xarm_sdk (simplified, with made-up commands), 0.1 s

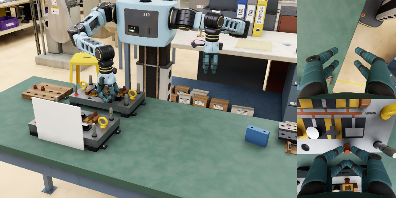R 515 3 78, 1 3 -100, 0 100 3, 14, tips 19 -13 131, 19 17 131, -19 6 128, -19 -5 128. L 308 423 218, 0 1 -100, -95 -30 0, 38, tips 19 27 131, 19 -27 131, -19 -27 131, -19 28 131. Base. Camera 1655 651 717, -84 -33 -44, -37 93 1
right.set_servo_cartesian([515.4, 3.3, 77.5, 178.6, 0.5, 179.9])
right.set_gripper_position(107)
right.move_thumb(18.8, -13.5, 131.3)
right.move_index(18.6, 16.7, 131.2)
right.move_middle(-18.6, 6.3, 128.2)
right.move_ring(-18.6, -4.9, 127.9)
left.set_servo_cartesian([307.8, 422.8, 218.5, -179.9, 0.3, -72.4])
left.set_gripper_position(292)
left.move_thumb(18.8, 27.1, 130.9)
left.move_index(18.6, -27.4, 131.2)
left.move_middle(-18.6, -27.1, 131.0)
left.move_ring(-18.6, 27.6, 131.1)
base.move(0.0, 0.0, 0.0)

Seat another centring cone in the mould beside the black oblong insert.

right.set_servo_cartesian([515.2, 3.7, 72.9, 178.5, 0.6, 179.8])
right.set_gripper_position(0)
right.move_thumb(18.8, 0.0, 125.7)
right.move_index(18.6, -4.9, 121.9)
right.move_middle(-18.6, -4.3, 122.6)
right.move_ring(-18.6, 6.5, 122.3)
left.set_servo_cartesian([307.7, 422.7, 218.5, -179.9, 0.3, -72.4])
left.set_gripper_position(294)
left.move_index(18.6, -27.6, 130.6)
left.move_middle(-18.6, -26.6, 131.2)
left.move_ring(-18.6, 27.4, 131.2)
base.move(0.1, 0.0, 0.0)
